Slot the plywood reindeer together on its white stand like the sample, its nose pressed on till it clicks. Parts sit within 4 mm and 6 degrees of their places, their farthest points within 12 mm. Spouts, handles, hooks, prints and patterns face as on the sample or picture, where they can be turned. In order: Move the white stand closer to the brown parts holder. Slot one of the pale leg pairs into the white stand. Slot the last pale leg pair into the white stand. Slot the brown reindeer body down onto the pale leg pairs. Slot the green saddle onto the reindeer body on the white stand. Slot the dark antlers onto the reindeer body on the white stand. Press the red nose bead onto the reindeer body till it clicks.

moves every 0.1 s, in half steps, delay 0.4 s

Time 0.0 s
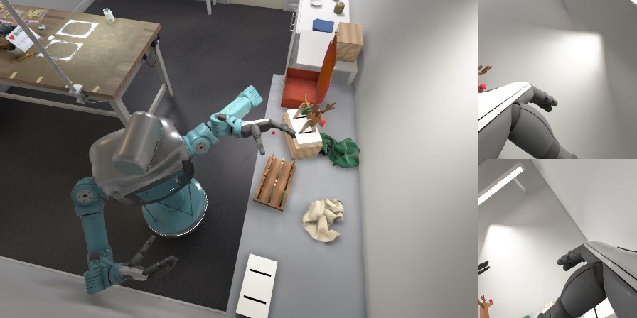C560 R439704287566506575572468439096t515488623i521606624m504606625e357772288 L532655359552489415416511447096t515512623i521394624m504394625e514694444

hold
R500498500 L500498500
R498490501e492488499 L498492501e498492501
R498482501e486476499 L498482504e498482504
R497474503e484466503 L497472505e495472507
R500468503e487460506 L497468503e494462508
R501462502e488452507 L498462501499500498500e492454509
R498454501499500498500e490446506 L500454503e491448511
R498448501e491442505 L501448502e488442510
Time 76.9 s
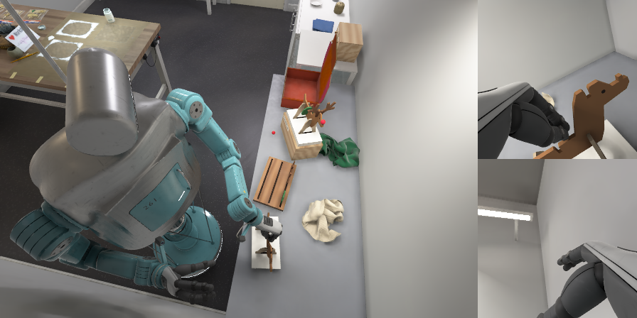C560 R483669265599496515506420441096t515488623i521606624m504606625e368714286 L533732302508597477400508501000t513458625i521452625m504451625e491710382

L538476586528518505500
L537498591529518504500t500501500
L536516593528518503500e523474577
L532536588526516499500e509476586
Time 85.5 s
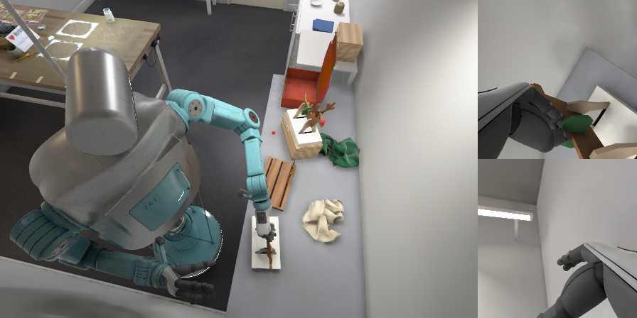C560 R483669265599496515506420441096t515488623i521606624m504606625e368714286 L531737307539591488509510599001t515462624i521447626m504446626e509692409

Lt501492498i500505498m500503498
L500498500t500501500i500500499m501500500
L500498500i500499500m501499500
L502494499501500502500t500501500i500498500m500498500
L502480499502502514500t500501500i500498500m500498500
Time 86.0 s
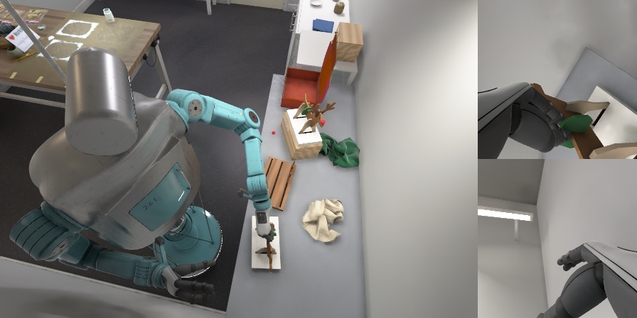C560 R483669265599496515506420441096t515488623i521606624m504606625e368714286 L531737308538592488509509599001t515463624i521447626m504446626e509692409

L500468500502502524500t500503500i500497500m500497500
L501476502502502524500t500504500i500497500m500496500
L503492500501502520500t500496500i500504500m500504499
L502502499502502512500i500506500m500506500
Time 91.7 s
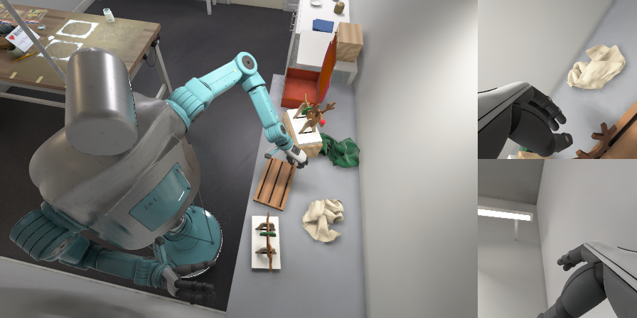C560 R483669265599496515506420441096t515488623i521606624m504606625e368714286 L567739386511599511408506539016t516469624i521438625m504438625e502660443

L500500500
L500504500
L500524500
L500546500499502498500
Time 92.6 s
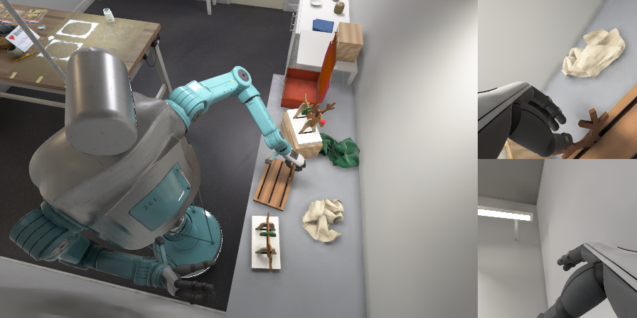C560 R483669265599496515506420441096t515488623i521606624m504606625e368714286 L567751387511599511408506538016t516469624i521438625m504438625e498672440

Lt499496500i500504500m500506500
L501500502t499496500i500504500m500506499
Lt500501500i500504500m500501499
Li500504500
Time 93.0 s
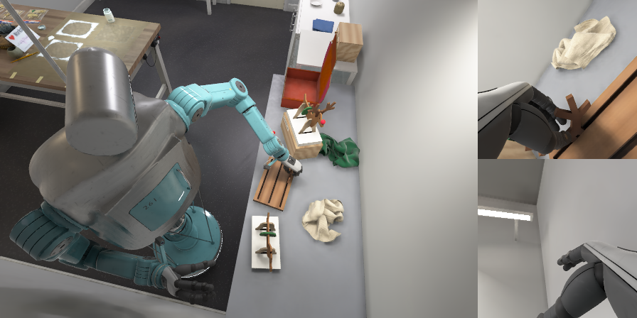C560 R483669265599496515506420441096t515488623i521606624m504606625e368714286 L567763386511599511408506538008t516464624i521440625m504442626e496681436

L500500500i500504500
Lt500495499i500501500m501502500
Lt501487497i499504498m501504499
L500496500t502481494i499508496m501506498
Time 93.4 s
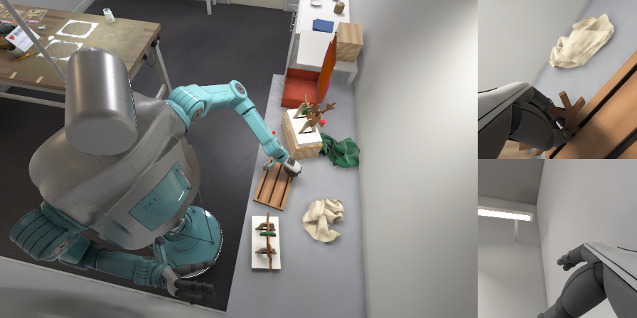C560 R483669265599496515506420441096t515488623i521606624m504606625e368714286 L567763386511599511408506538004t515464625i521445625m504446626e496681436

L500476500t502481493i499511495m500507497e511476509
L500450497t501481493i499512495m500508496
L497426487500504500500
L493410472500508500500
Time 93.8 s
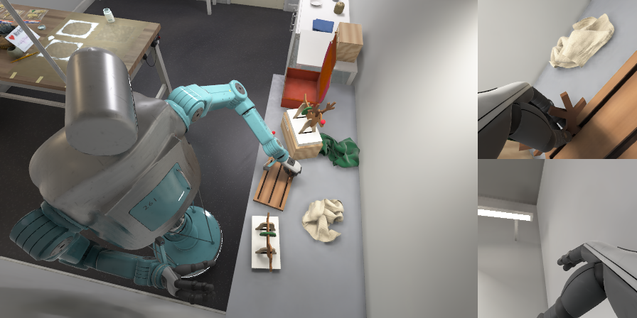C560 R483669265599496515506420441096t515488623i521606624m504606625e368714286 L567763386511599511408506538002t515463625i521446625m504446626e496681437

L487408453500520500500
L483412436500530500500
L478420424502536499500
L476428418502538499500
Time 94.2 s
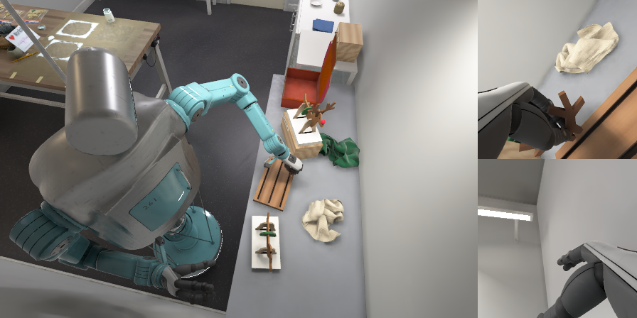C560 R483669265599496515506420441096t515488623i521606624m504606625e368714286 L567751385512599511408507539001t515462625i521446625m504446626e500669441

L474432415502538499500
L471434415501538502500
L469436413500538500500
L468438412500536500500
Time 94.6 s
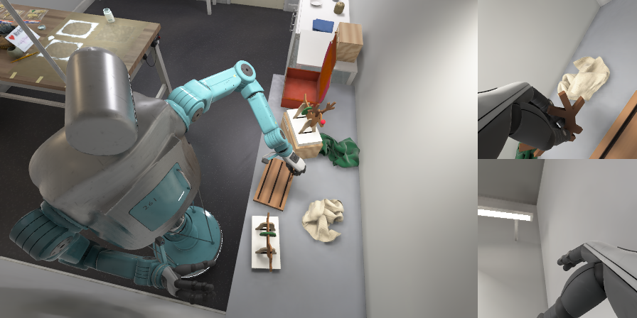C560 R483669265599496515506420441096t515488623i521606624m504606625e368714286 L563733370515598509419507559001t515462625i521446625m504446626e505660441

L467442410500534500500
L466444409500534500500
L464448407500534500500
L461452407500534500500
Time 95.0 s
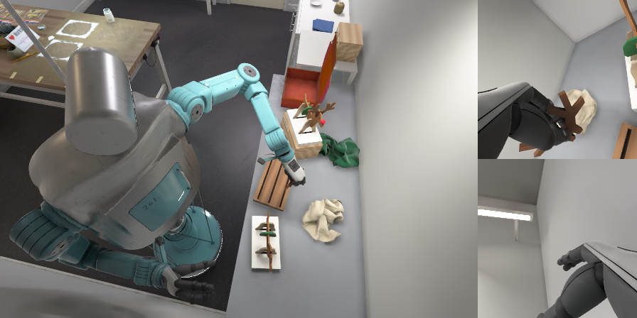C560 R483669265599496515506420441096t515488623i521606624m504606625e368714286 L557719352518598505439507579001t515462625i521446625m504446626e509665435

L460456406501532502500
L459460404500532503500
L458466402498532501500
L458472402498530501500
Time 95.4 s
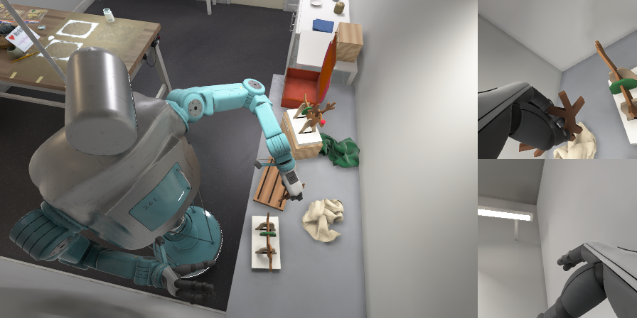C560 R483669265599496515506420441096t515488623i521606624m504606625e368714286 L549707332518598501461506592001t515462625i521446625m504446626e516673421

L456484401498530501500
L458502402498528501500
L462532414498524501500
L470558433498518501500
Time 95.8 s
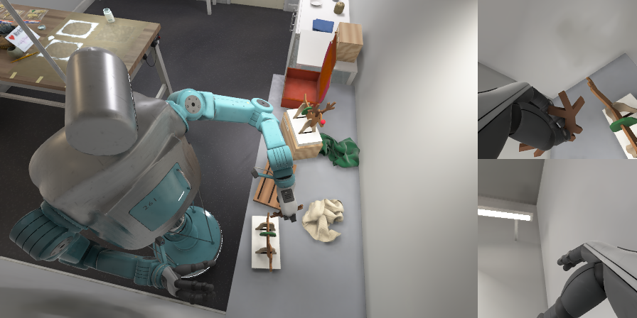C560 R483669265599496515506420441096t515488623i521606624m504606625e368714286 L540699311517598497484506598001t515462625i521446625m504446626e523678400

L482564463498510501500
L494554487
L499532498499502498500
hold
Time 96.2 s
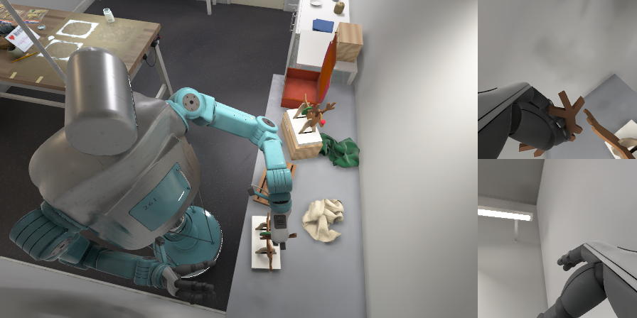C560 R483669265599496515506420440096t515488623i521606624m504606625e368714286 L532702291515599494503506600001t515462625i521446625m504446626e523682384

hold
hold
L500502500
L502508499499504498500
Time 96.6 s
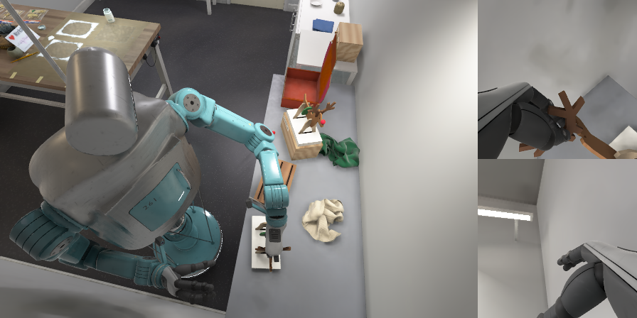C560 R483669265599496515506420441096t515488623i521606624m504606625e368714286 L530711288515599493507506600001t515462625i521446625m504446626e520685384

L502512499500506497500
L502510499t501482493m501509495
L500508500
L500510500
L500510500
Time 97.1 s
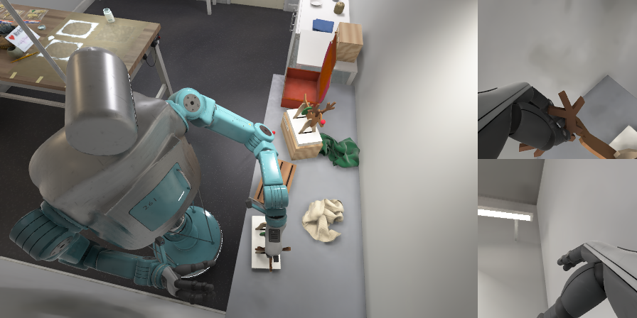C560 R483669265599496515506420441096t515488623i521606624m504606625e368714286 L530712288516598492509507599001t515462625i521446625m504446626e520685384

L500510500
L500512500
L498516501
L500516503
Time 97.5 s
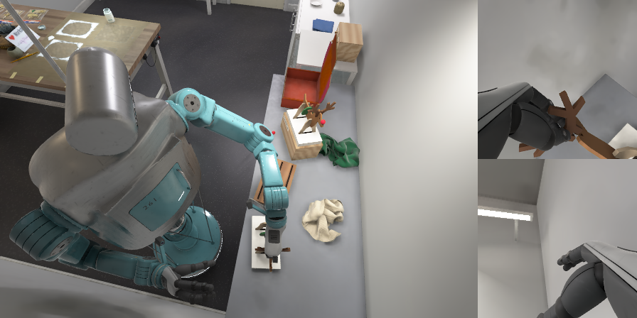C560 R483669265599496515506420441096t515488623i521606624m504606625e368714286 L530715287516598492509506599000t515462625i521446625m505447625e520686384

L501518502
L501518502m499507497
L498518501
L498518501
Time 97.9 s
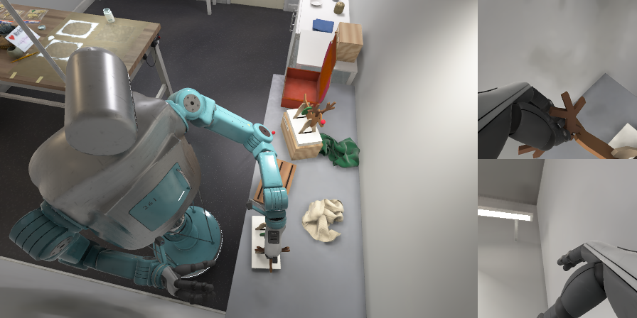C560 R483669265599496515506420441096t515488623i521606624m504606625e368714286 L530716287517598492509507599000t515462625i521446625m505447625e519686384

L500500500500500500500
hold
L501502502
hold
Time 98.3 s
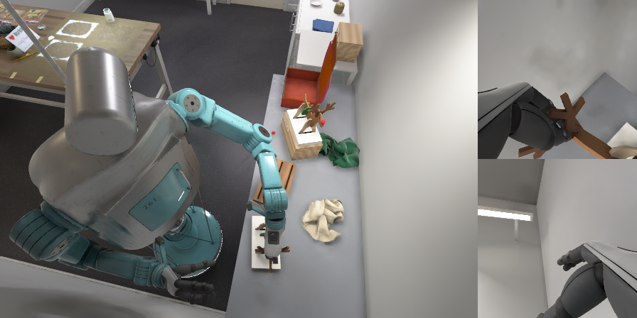C560 R483669265599496515506420441096t515488623i521606624m504606625e368713286 L530718287517598491509507599000t515462625i521446625m503447625e519687384

hold
hold
Lt502480493
L500502500508502501500t503471487i499517492m502510495
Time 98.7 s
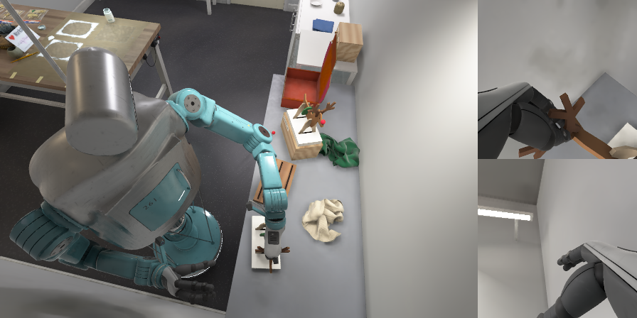C560 R483669265599496515506420441096t515488623i521606624m504606625e368714286 L530717287517598491509507599000t515462625i521446625m503447625e519687384

L499502496518502500500t503468485i499519491m502511494
L501502492524502501500i499520490
L499502490524502501500
L501506494518502500500t503468484
L500510500i498517492
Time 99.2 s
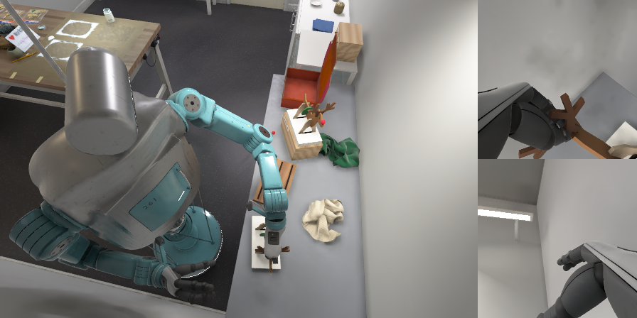C560 R483669265599496515506420441096t515488623i521606624m504606625e368714286 L530717287516599497510501599000t515462625i518446625m505448625e520686381

L500514503
L498516504
L499520506i501519490
L501524507
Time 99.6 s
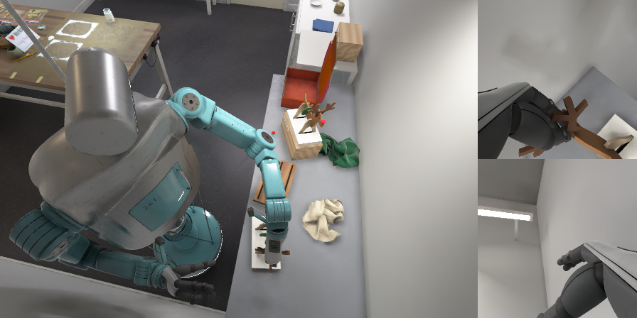C560 R483669265599496515506420441096t515488623i521606624m504606625e368714286 L530718286516598509511489599000t515462625i521448624m506448624e521683374

L501528510
L499530508
L502500499500500500500
hold
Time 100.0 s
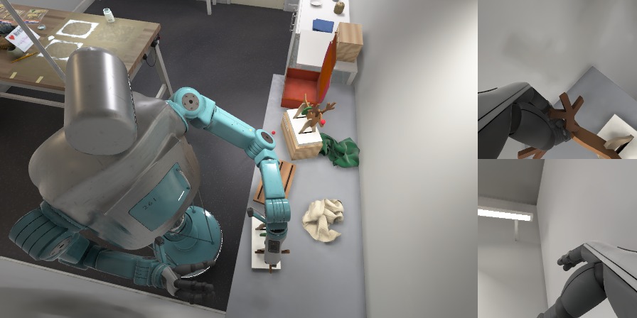C560 R482669265599496515506420441096t515488623i521606624m504606625e368713286 L530718286517598508512490599000t515462625i519447624m505448624e521683375

hold
hold
hold
hold
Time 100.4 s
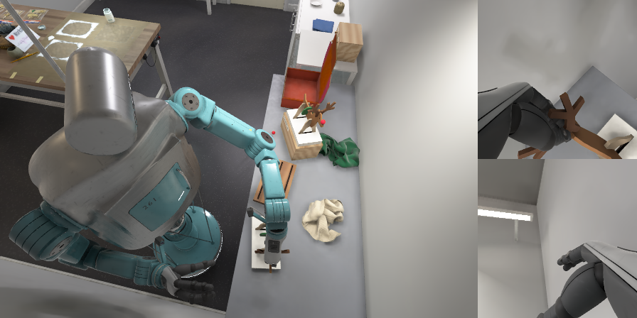C560 R483669265599496515506420441096t515488623i521606624m504606625e368714286 L531718286517598508511490599000t516463625i520448624m505449624e521683375

hold
L500502500503502500500
L500504497506504501500
L500508497506504501500
L500512500
L501516504
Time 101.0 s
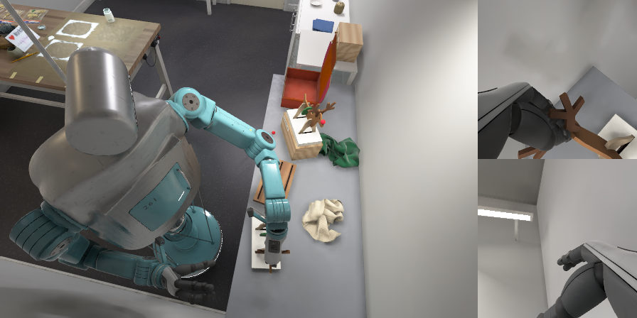C560 R483669265599496515506420441096t515488623i521606624m504606625e368714286 L530718286517598508512490599000t516463625i520448624m505449624e521683374

L499520506
L501524507
L502528509
L501532510
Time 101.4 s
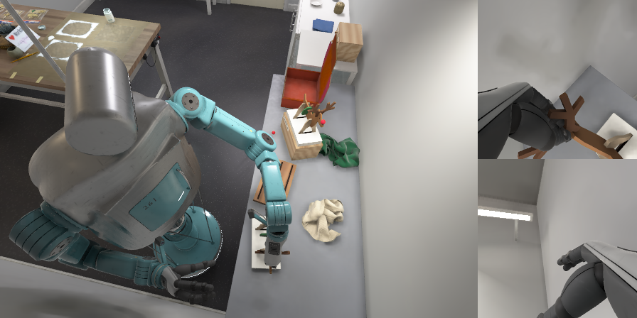C560 R483669265599496515506420441096t515488623i521606624m504606625e368713286 L530718285517598510514487598000t516463625i520448624m505449623e521682373

L501536510
L501540510
L503502500500500500500
L505486496
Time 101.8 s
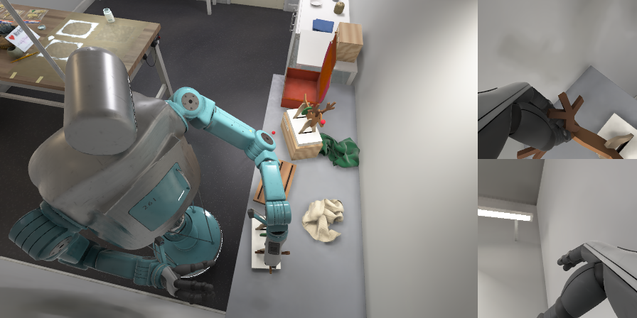C560 R482669265599496515506420441096t515488623i521606624m504606625e368713286 L530719285518598509514488598000t516463625i520448624m505449623e521683373

hold
hold
hold
hold
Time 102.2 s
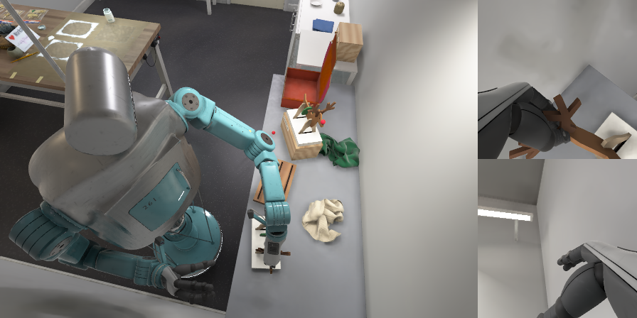C560 R483669265599496515506420441096t515488623i521606624m504606625e368714286 L531719285518598510514488598000t514463625i520448624m506448624e521683373

Lt504471487i500515493m499509496
Lt501487496i500506498m500504499
Lt500501500i501500500m501500500
Lt500501500i501500500m501499500
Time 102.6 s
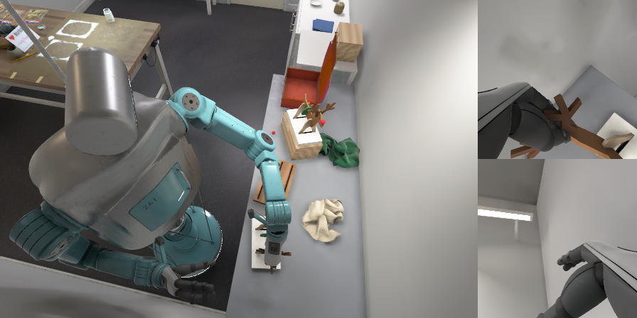C560 R483669265599496515506420441096t515488623i521606624m504606625e368714286 L531719285518598509514488598000t514463625i520448624m506448624e521683373

Lt500501499i500499499m500498499
Lt500501500i500497500m500497500
Lt500503500i500496500m500496500
Lt500503500i500496500
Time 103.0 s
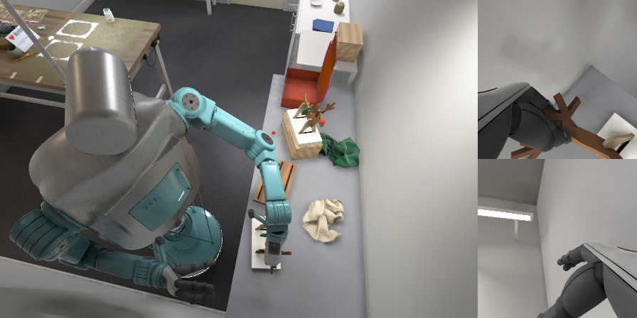C560 R483669265599496515506420441096t515488623i521606624m504606625e368714286 L531719285518598509514488598004t515466625i520447624m506447625e521683373

Lt500502500
Li501499501m500498500
Lt500499499i501499501m499498500
Lt501498499i501498501m499497500
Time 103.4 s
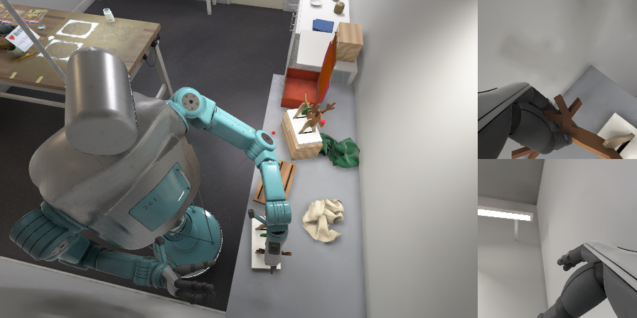C560 R483669265599496515506420441096t515488623i521606624m504606625e368714286 L531719285518598509514488598010t514468625i519444624m506444625e521683373

Lm499498501
L501494502
L503486503t500499500m499501500
L504488502t500496500i501503500m500505500
Lm500505500
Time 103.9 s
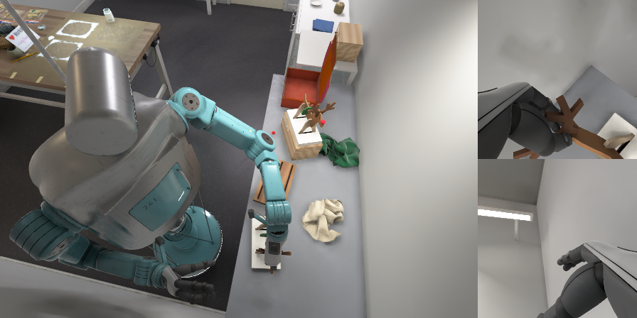C560 R483669265599496515506420441096t515488623i521606624m504606625e368714286 L531719285518598509514488598012t515468624i520441625m505441625e521683373

L500500500t500496500i500504500m500505500
Lt500496500i500504500m500505500
Lt500501500i500504500m500505500
Lt500499500i500501501m500501500
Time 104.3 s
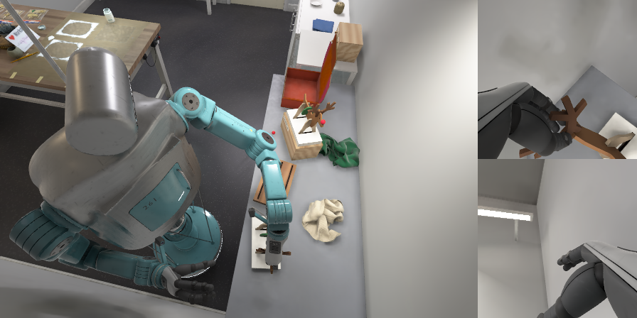C560 R483669265599496515506420441096t515488623i521606624m504606625e368714286 L531717285518598509514488598008t515466624i521442625m504443625e521682374

Lt501489496i499505498m500503498
Lt502476490i499511494m500505496
Lt504467484i498519490m501510494
Lt503470485
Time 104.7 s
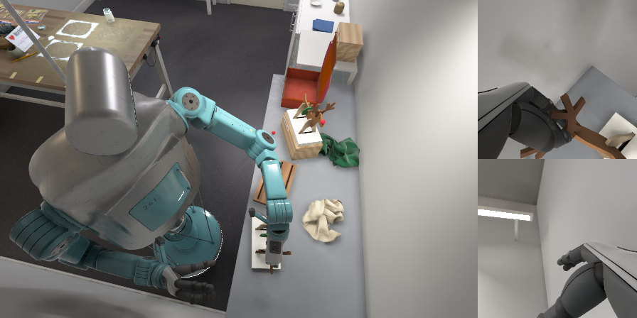C560 R483669265599496515506420441096t515488623i521606624m504606625e368714286 L531717285518598509514488598004t515465625i521446625m504447626e522682374

Lt503471486
Li496517492
Lt503470486
hold
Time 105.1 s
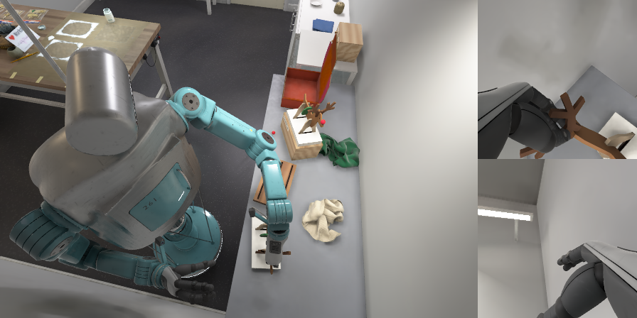C560 R483669265599496515506420441096t515488623i521606624m504606625e368714286 L531717285518598509514488598000t516462624i523447625m504447625e521682374

hold
Lt503472486i501519490
L499500496499496498500
L499500493496494498500
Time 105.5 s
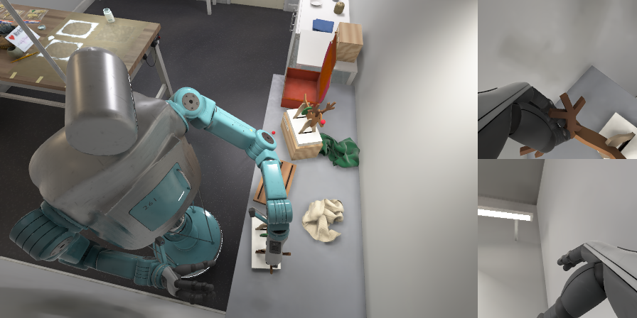C560 R483669265599496515506420441096t515488623i521606624m504606625e368714286 L531717285518598509514488598000t516461624i519446625m505447625e521682374

L499504496
L500508500
L500512503
L501514504503500500500
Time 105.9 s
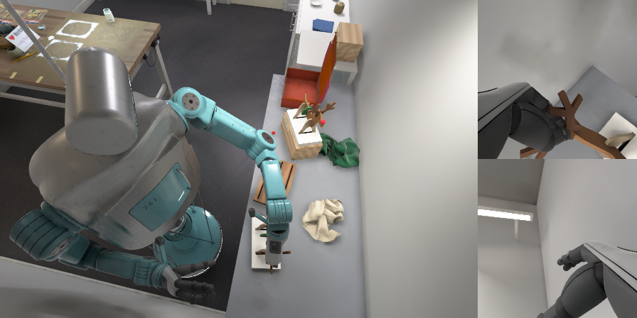C560 R483669265599496515506420441096t515488623i521606624m504606625e368714286 L531717285518598509512489599000t516461624i519446624m505447625e521683374

L501518504
L499522506t502473487i501520491
L501524507
L501528507
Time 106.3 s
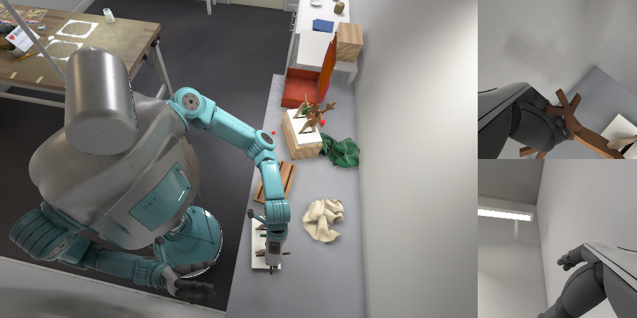C560 R483669265599496515506420441096t515488623i521606624m504606625e368713286 L531718285518598507511491599000t516461623i519446624m505447625e521683374

L501532507t503472486i500519491
L501536510
L501538510
L502534506
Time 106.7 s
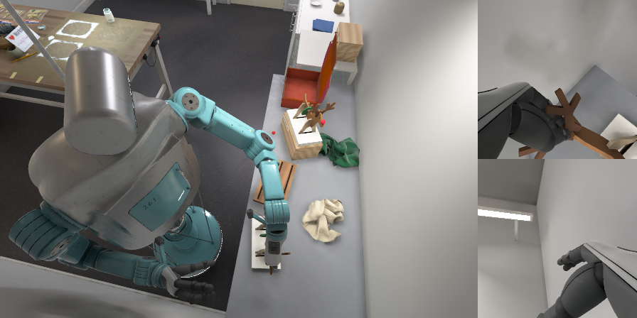C560 R482669265599496515506420441096t515488623i521606624m504606625e368713286 L531718285519598507511491599000t516461623i520446625m505448625e521684374

L501532507
L501536507
hold
L504502499500500500500
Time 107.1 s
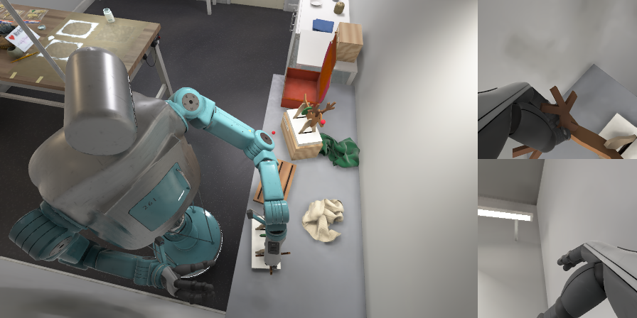C560 R483669265599496515506420441096t515488623i521606624m504606625e368714286 L531720285519598507511491599000t517461623i518446624m505448624e520684375

hold
hold
hold
hold
